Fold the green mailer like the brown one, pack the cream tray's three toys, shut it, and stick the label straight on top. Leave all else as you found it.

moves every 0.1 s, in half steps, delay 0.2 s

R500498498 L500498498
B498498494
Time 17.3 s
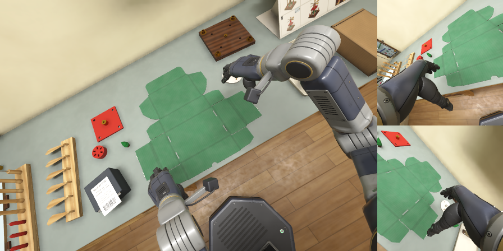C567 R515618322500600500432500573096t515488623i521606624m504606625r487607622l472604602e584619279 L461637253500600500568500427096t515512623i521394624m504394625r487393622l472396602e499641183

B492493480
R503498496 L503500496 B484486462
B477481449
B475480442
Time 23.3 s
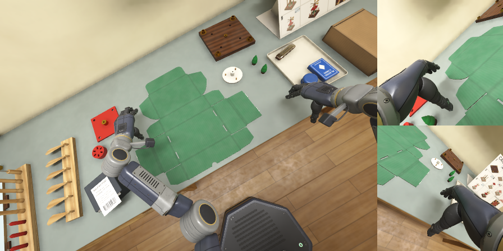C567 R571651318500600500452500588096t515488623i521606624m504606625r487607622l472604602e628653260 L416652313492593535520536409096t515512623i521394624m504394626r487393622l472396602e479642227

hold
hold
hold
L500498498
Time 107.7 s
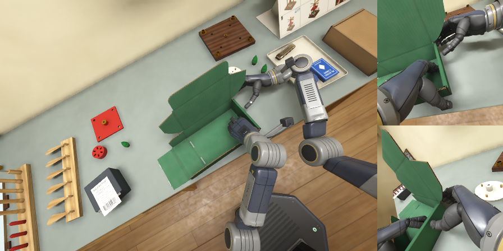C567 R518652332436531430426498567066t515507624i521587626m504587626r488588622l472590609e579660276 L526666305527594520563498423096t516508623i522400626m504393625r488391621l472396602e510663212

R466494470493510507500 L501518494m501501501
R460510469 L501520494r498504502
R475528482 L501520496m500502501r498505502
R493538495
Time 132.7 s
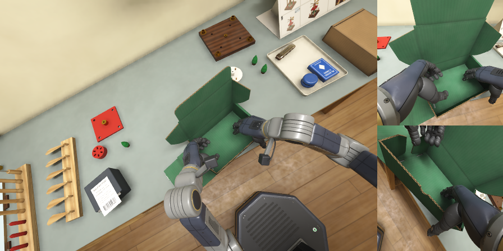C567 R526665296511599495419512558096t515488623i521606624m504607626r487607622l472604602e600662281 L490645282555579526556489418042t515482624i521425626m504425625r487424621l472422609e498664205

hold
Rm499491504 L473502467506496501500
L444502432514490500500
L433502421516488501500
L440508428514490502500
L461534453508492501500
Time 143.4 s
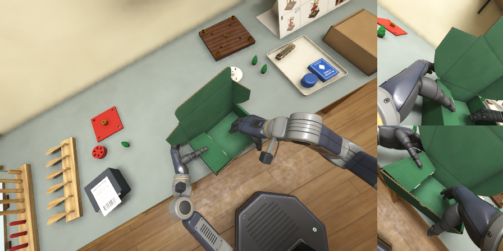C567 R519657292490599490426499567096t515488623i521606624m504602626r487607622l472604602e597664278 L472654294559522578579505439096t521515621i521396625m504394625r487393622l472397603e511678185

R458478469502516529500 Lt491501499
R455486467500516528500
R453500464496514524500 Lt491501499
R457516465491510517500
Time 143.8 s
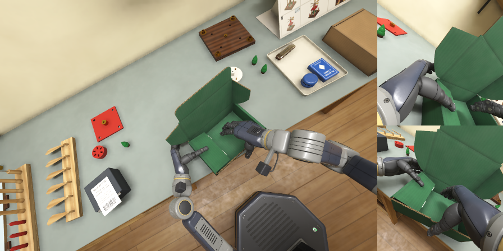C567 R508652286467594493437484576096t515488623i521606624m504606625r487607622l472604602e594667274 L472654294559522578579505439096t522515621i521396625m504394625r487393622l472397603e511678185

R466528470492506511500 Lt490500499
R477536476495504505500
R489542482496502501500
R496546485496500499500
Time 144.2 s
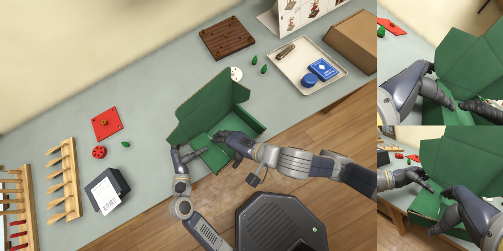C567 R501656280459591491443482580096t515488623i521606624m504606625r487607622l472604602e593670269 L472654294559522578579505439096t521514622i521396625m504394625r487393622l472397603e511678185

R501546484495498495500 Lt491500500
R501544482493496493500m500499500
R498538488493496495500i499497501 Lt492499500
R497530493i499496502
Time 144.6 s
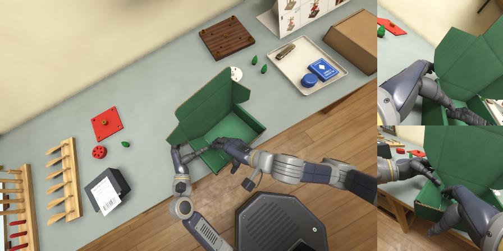C567 R500667276461591487442486580096t515488623i522609623m504607625r487607622l472604602e596674262 L472654294559522578579505439096t521514622i521396625m504394625r487393622l472397603e511678185

R499524496
Ri500495502
hold
Ri500495501
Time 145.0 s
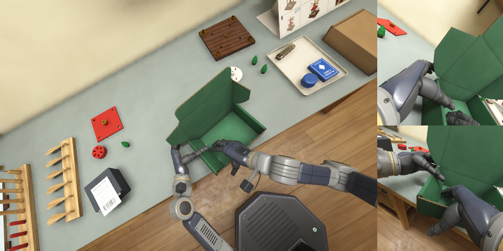C567 R500668276463592488441487580096t515488623i521607624m504606625r489608621l472604603e596674261 L473654293559522578579506439096t521512623i521396625m504394625r487393622l472397603e511678185

Rr498499500
L500506500t492496501i500504501m500504500r500504500l500504502
Rr498498501 L498484500t493488502i500512501m500512500r500512500l500509505
Ri501496501r497498501 L494464497m500512500l500505502
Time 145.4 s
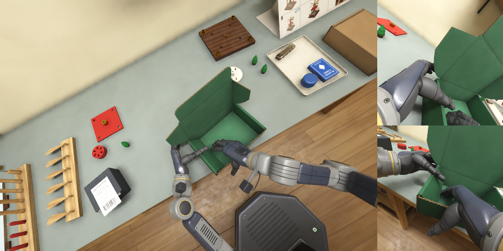C567 R500668276463592488441486580096t515488623i520605624m504606625r489608621l472604603e596674262 L473654293559522578579505439096t521512623i521397625m504395625r487394622l472398604e511678185

Ri501494502 L487468482500510502500t498494501m500505500r500509500l500504502
Ri501493502 L481484465495518503500t500498500i500500499m500504500
Ri501492502 L479496456491522505500t500498500i500500499
Ri501493502 L482504459491524507500
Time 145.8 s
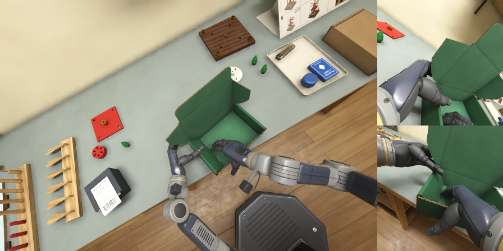C567 R500668276463592488441486580096t515488623i521602625m504606625r489607621l472604603e596674261 L470648289564524573575505434080t515502625i521408626m504405625r487407622l472405607e507676187

Rr496498501 L489514478491528509500t500498500i500501500
Ri501495501 L496524499488532510500t501488501i500507501m500504500
Ri500494501 L502530512488532512500t500499500i500501500m500501500
Rr496497501 L507532517490530513500t500492500i500504500m500503500
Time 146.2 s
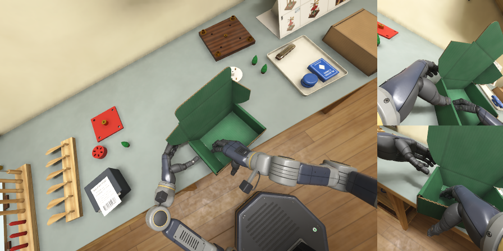C567 R500668276463592488441486580096t515488623i521598626m504606625r488607621l472604603e596674261 L468652284576534556559503419073t515497625i521410626m504409625r487407622l472406608e499672191

L510526516490526511500t500505499i500496500m500498500
Ri501497501r496497502 L510520514492524511500t500504499
L510514512494520509500
R497520495 L512510512495516507500
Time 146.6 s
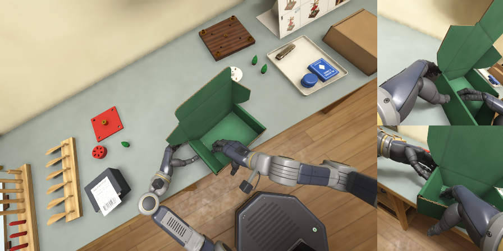C567 R499668276462592488441486579096t515488623i520596626m504606625r488607621l472604603e596674261 L470658286582544537540502408072t515496625i521409626m504409625r487407622l472406608e492667196

R491514493495498495500i501497501e494492511 L511508510495512505500
R481506489495498491500e477482529 L507504507497506504500
R475500482495498491500i501498500 L504502503500502502500
R473498476495496491500i501501499r499496501 L504502501
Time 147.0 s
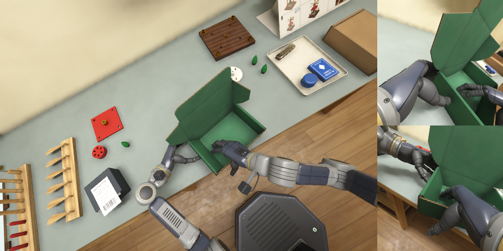C567 R498668275465593490441487580096t515488623i520594627m504606625r485608622l472604603e594672264 L472660288583548527531500405075t515499624i521408626m504408625r487407622l472406608e489663199

R478500472495494491500i502503499r500495501 L506500501
R480504473495494493500 L510500504t500498501
R478506472494494497500i504502500r501496500 L513502506t502497501
R476508474i505500501 L517504509t504495501
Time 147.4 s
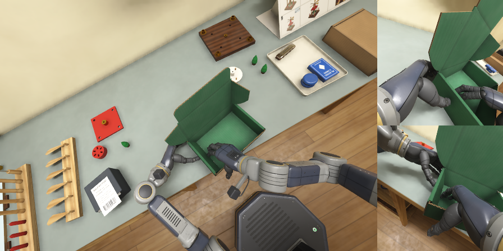C567 R495667272471595489440491580096t515488623i516596626m504606625r484607622l472604603e588669268 L472660288583549527530501405077t513501624i521408626m504408625r487407622l472406608e489663199

R474508474i507499501r502497500 L519506509
R474508474i509499501r502499501 L520508511t507493502
R479508477i510500501r502499501 L520508511t508491502
Ri510500501r502498501 Lt509490502
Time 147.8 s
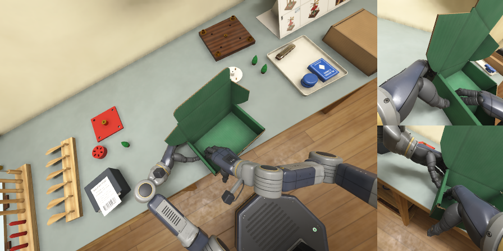C567 R490668268471595489440491580096t515488623i515596626m504607625r486606621l472604602e583668268 L473659289583549526529500404080t510503623i521408626m504408625r487407622l472406608e488662200

R498506490i511500501 L515506504t510488502
R505506497i512500500r501498501 L512508500t511487502
R514504504i512500500 L507506497t512486502
R521504509i512500500 L503504494t511486502
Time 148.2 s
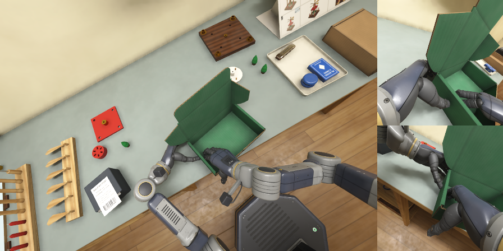C567 R491668269471595488440491580096t515488623i517597626m505607625r490607622l472604602e584668268 L473659289584549525529500404079t512503624i521408626m504408625r487407622l472406608e488662200

R515504506i510497501 L503502496t509488501
Ri508496502m498498501r497497501 Lt507490500
Ri506495501m498497501 Lt505492500
Ri506497500m497497501r496497501 Lt505493500
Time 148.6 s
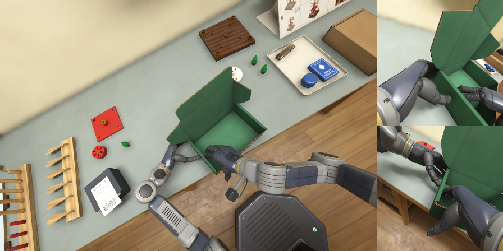C567 R494668271471595488439491579096t515488623i524598626m505608625r491607622l472604602e587669267 L473660288583549526530500405072t518495625i521408626m504408625r487407622l472406608e489663199

Ri505499499r496497501 L502498502500498500500t504494500
R501504494496500499500i505503499m497497501r495497501 L498494502t500495500i500503500m500504500r500504500l500504501
R503506496496510499500i505505498 L486486500503494496500t498498500
R504508499498516498500i505508497 L478478497506488489500t497499500i500503500r500504500
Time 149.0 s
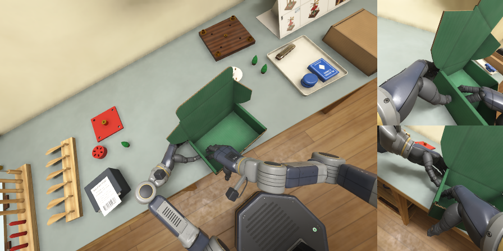C567 R494668271470595488440491579096t515488623i525595627m504607625r489607622l472604602e587669267 L472660288583549526530501405070t518494625i521409626m504409625r487408622l472407608e489663199

R504510499498512498500i501510496 L483476493509482481500t498498500i501500500m500501500
R504512501496506497500i499512496r497497501 L493476493512478478500t499490500i500503500m500502500
R506516501i498511496 L499474494512478478500t499502500i500498500m500501500
R506518501i497508497m498497500 L501474496512478478500t499504500i500501500l500501501
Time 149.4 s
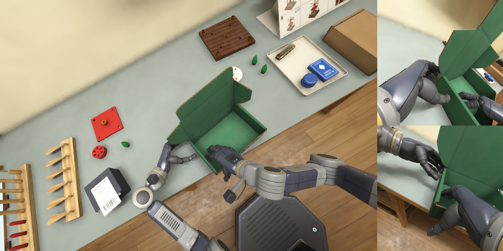C567 R494668271469595491446490583096t515488623i527600626m504607625r487607622l472604602e586669266 L469655287584536539542502409063t516490625i521412626m504412625r487412622l472410609e491666197

R506520501i496504498r497496501 L510478504512480478500
R504522501i496503499m498496501e506500503 L522484514511484481500l500500501
R504524501m498495501 L536492528506490491500
R506524501i499503499r497494501 L539504533
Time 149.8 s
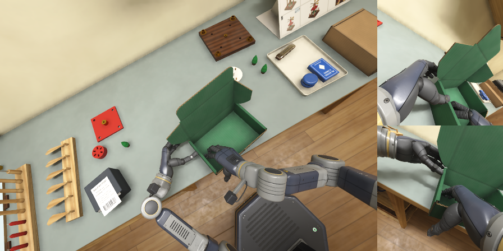C567 R494668271468595493446488583096t515488623i522603625m504608624r488609621l472604602e587670266 L471649289582519554555502416066t515494625i521412626m504413625r487412622l472411609e499671194

L525524520
R504524501m497494502r496494502 L509538507
Rm497494502r496493503 L504538503
R504522501m497493502 L506542503t495500499
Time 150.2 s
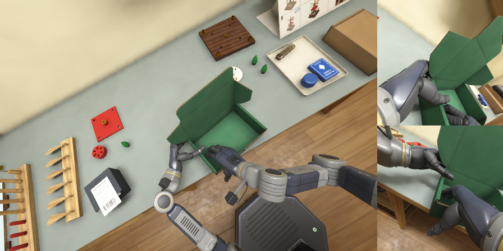C567 R494669271468594494446487583096t515488623i521606624m505608624r488608620l472604602e588670266 L476652293581517556556502417066t517494625i521412626m504413625r487412622l473412610e502672194

R504516503m497493502 L507542505
R506508503m497492502 L509538506
R517492507m497492502r496492502 Lt481501500
R530480515491500491500m497492502r497492502 L510526504502502502500t477501501
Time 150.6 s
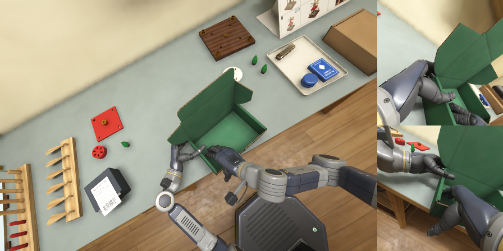C567 R494668271469595493446488583096t515488623i521606624m504608625r487608621l472604602e587670266 L475656293581517556556501417066t535494623i521412626m504413625r487412622l473412610e503673193

R540478527493492483500 L510522502t473500501
R545480537496482477500m501503499r501502500 L510520500t472499500
R546482540498476473500m502506499r502505499 L510518500t469497500
R546484540500476474500m503506499r502505499 Lt469497499
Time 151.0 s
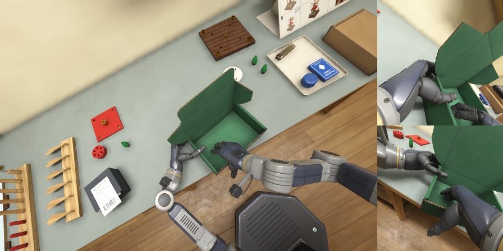C567 R501665275478597488441496581096t515488623i521606624m501600627r485601623l472604603e587668269 L475656294582517555556500417069t534496624i521412626m504413625r487412622l473412610e502672193

R545486537500476474500r502503499 L508520501t470497499
R545488537500476474500e506468539 L506522499t472497498
R544488539500476474500e508466540 L504522499t472497498
R544494541502478476500 L504522499t472497498
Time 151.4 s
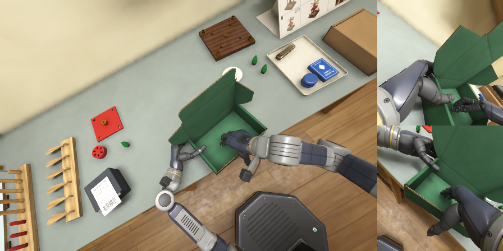C567 R514662284503599486426511567096t515488623i521606624m504606626r487606622l472604602e588661279 L476654294582517555556500417067t527495624i521412626m504413625r487412622l473412610e502672193

R544506545501484482500 L504520499t472497498
R541520547500492488500 L504520499t471497497
R529528533 L502520498t470496496
R518532515 L502520498t471496496
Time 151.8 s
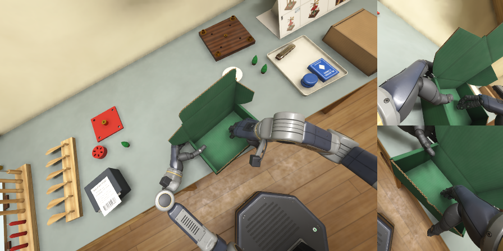C567 R524663294519597488421522557096t515488623i521606624m504606626r488606622l472604602e593658283 L476654294581517555556500417067t523495625i521412626m504413625r487412622l473412610e502672193

R512536502m499500500 L501520496t472496496
R510544498499500496500 Lt473497496
hold
Rm496499503 Lt474500496
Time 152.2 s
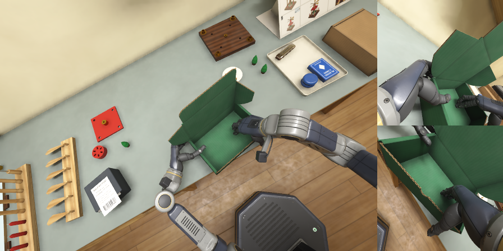C567 R526666295514599492420516557096t515488623i521606624m507607623r488606622l472604602e598662280 L476652293581517555556500417064t517492624i521412626m504413625r487412622l473412610e502672193

Ri500499500m496498504
R504534501 Lt474501495
Rm495498505
Rm494498505 L492512501t492492499i500507500m500508500r500508500l500506500
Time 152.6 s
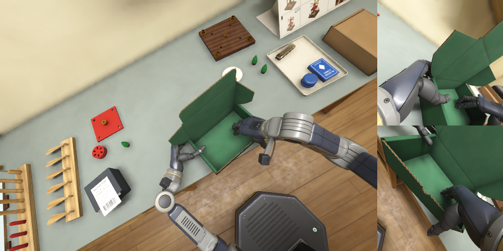C567 R526666295513599494419514557096t515488623i521606624m507607622r488606622l472604602e599663280 L476652293581517556556500417064t517492625i521412626m504413625r487412622l473412610e502672193

Rm494498505 L480486501501504504500t497490500i500510500m500512500r500512500l500509500
Rm494498505 L461472492500506510500t499491500i500510500r500511500l500509499
L445468479497512518500t501497500i500505499r500505500l500501499
Rm494500504 L448466472492506523500t502502500m500501500r500502500l500502500
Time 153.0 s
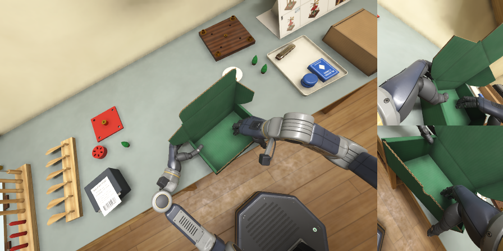C567 R526666295512599494419513557096t515488623i521605624m505605625r488606622l472604602e599663280 L472649292582521554555501416046t513483624i521421626m504423626r487422622l473421610e498670196

Rm494501503 L458454469490490523500t501494499i500504499m500502499l500501500
L479450466490478523500t501498500i500501500m499500500
Rm494502502 L500456462491476521500t501493499i500503500m500502499
L521472457493476517500t500501501i500499501m500499501
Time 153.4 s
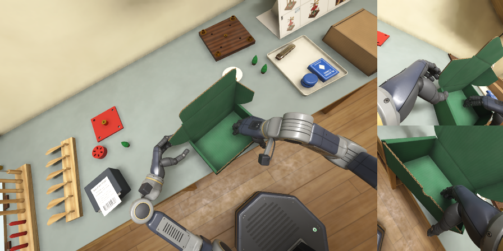C567 R526665295512599494419513557096t515488623i521605624m505605626r488606622l472604602e599663280 L463640284574538556559505419040t515480624i521426625m504425625r487424622l473422609e492666196

Rm493502502 L542488454494478513500m500499500
L560498463494482511500
Rm493503502 L572498481494484509500t500501500i500502500
L574498504496480510500m500502500
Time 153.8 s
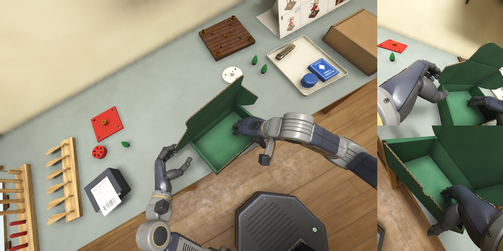C567 R526665295512599494419513556096t515488623i521605624m504605626r488606622l472604602e599663280 L468637276560547564570508429043t515481625i521423626m504423626r487424622l473422609e496671191

L569500527498474510500i500505499
Rm494504502 L558502544500470510500
L546504556502470510500i501505499
L534504564504470511500
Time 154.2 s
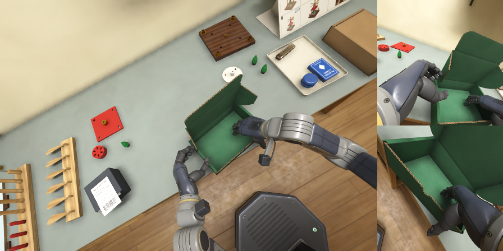C567 R526665295512599494418513556096t515488623i521605624m504605626r488606622l472604602e599663280 L483637278540553575583513446042t515481624i520424625m504425625r487424622l473422609e509677186

L524506568505470509500i501503500
Rm494504501 L518504555503474507500
L517502533503480507500
L527496496501488504500i500499500
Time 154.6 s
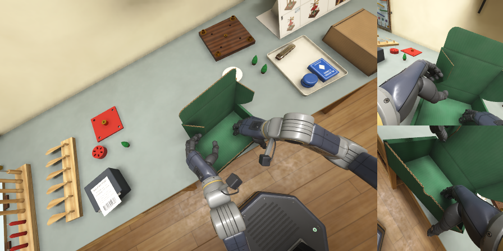C567 R526665295512599494418513556096t515488623i521605624m504606626r488606622l472604602e599663280 L487637289519552583592520466040t515481624i521428625m504425625r487424622l473422609e513677189

L540492452500494502500
L535492445500498500500i500498501
L518498475i500498501
hold
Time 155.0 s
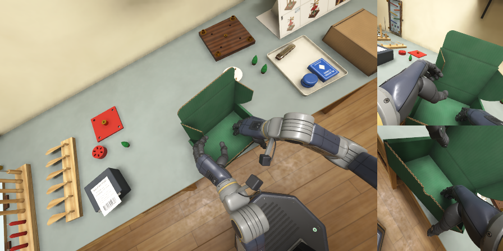C567 R526665295512599494418513556096t515488623i521605624m504607625r488606622l472604602e599663280 L494634282512551585593523473040t515481624i521427625m504425625r487424622l473422609e517678185

Li500499500
hold
hold
hold
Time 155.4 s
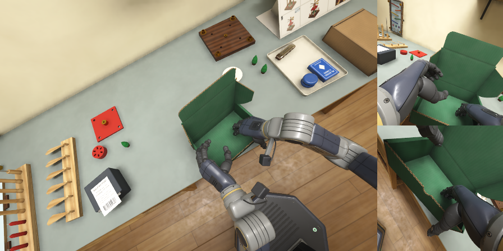C567 R526665295512599494418513556096t515488623i521605624m504607625r488606622l472604602e599663280 L495634281513551585593523472041t515481624i521425626m504425625r487424622l473422609e517679184

L497504506
hold
hold
L499504506
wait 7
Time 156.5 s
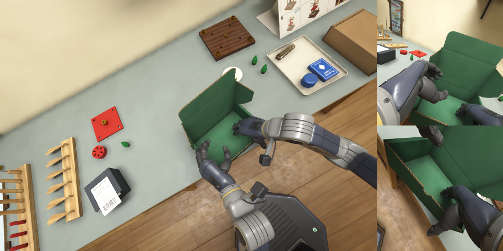C567 R526665295512599494418513556096t515488623i521605624m504606625r488606622l472604602e599663280 L495635281513551585593522472041t515481624i521425626m504425625r487424622l473422609e517679184

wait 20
Rm495503502
hold
hold
hold
hold
hold
hold
hold
Rm494504501
hold
hold
hold
Rm494503502
hold
hold
hold
hold
hold
hold
hold
Rm493503503
hold
hold
hold
hold
hold
Rm493504501
hold
hold
hold
hold
hold
hold
hold
hold
hold
hold
Rm493504501
hold
hold
hold
hold
hold
hold
hold
hold
hold
hold
hold
hold
hold
hold
Rm494504501
hold
hold
hold
hold
hold
hold
hold
hold
hold
hold
Rm493503502
hold
hold
hold
hold
hold
hold
hold
Rm494504502
Rm494504503
R505522505 L495506495496504501500t500508500i500492500m500492500r500492500l500492500
R501496508 L489512480490512502500t500516500i500484500m500484500r500485500l500486499
R503464505e472456538 L483514469485518504500t500523500i500477500m500477500r500482500l500481496
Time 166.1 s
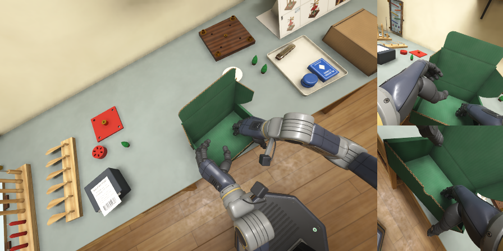C567 R526665295513599494418514556096t515488623i521605624m504607626r488606622l472604602e598662280 L495635281513551585593523472041t515481624i521425626m504425625r487424622l473422609e517679184

R514428490m496503499e483434556 L484512463485520506500t500523499i500480499m500476500r500480499l500482493
R528406478496504497500m501500498e502420565 L486510457485520506500t500516498m500484499l499488494
R536404477497504504500m504499498e526412565 L487512455485518506500i500493498r500491500
R540428492498508512500m503497499e553428549 L486514459483518505500r500494500l500498499
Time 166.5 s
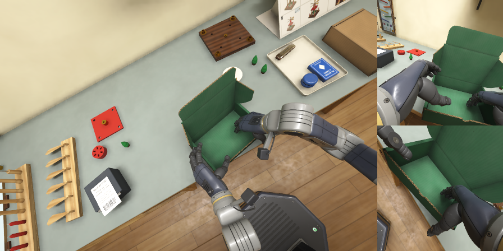C567 R528654295518598489421521557096t515488623i521606624m499611627r487607622l472604602e596650291 L491639275522561576588521457094t515508624i521399626m504398626r487401622l472400604e515679182

R541466512499516522500m503496499e580470521 L486514461483518505500l501501501
R538494526498518528500e596506495 L484514463485518504500l501501501
R538502530497518532500e595524476 L484514463485520504500l500499500
R538504528499520532500e579544460 L483520469483520505500
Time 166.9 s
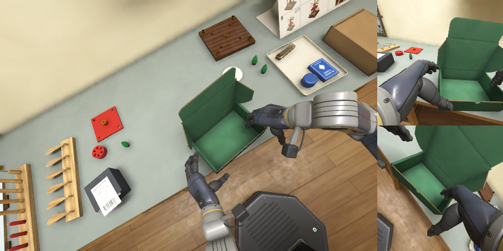C567 R536642295505599487424512564096t515488623i521606624m503607625r488607622l472604602e612642297 L488642265529571565580519443096t515512623i521395624m504394625r487393622l472396603e512679182

R536506528499520532500e561560445 L477528480483518507500
R533510534499518532500 L471536502485514506500
R528514539499518532500 L470544526489508506500
R511530544494514527500 L471546542491504507500
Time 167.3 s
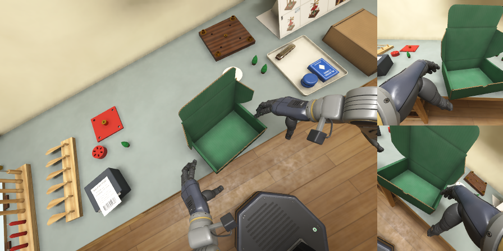C567 R543643302479597487433495574096t515488623i521606624m504606625r488607622l472604602e627654285 L484647260534579551570514430096t515512623i521394624m504394625r487393622l472397603e508677183

R481550554489506520500 L472544546493504507500
R459564556487500516500 L477540543495502505500
R450566551488498512500 L488530539495502503500
R450550533491498509500 L499518532
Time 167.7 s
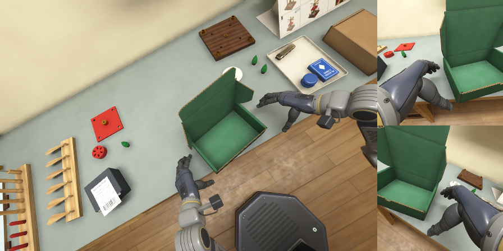C567 R542651313460590484441488580096t515488623i521606624m504606625r488607622l472604602e626665273 L477657269533584543567512426096t515512623i521394624m504394625r487393622l472397603e507677185

R456528509e485500508 L506510525
R469512493 L513506520
R484504487 L518502517
R503498492500504500500 L521498520500504500500
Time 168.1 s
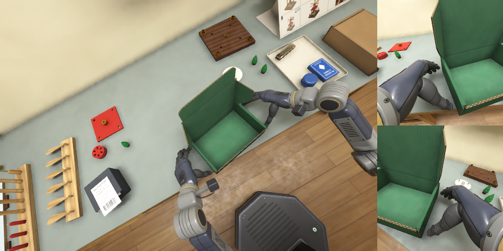C567 R532661319455587478440489579096t515488623i521606624m504606625r488607622l472604602e623666274 L477661276532585542566512426096t515512623i521394624m504394625r487393622l472397603e507676187

R524498500500510500500 L528498529500510500500
R541498507500512500500 L535498538502514500500
R551498508500512500500t503500500 L540498543502516500500t504501500
R559498511500516500500t504500500i503500500 L547498550500518500500
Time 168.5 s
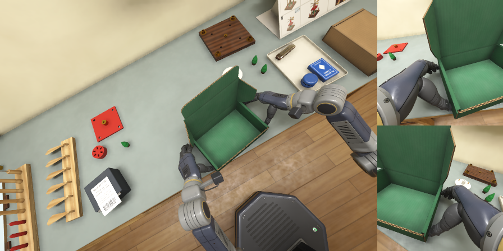C567 R535661319454587481445489583096t512488623i519606624m504606625r488607622l472604602e624667271 L481661281534585540563512423096t512512623i519394624m504394625r487393622l472397603e506675190

R567498514500518500500 L554498557500520500500t505501500i503500500
R564498516500514500500t505500500i504500500 L556498553502516500500e492486525
R553498521i504499500 L554498541t505501500
R543498521t506500500i503497501e520492499 L546496528502504498500t506501500i503502501
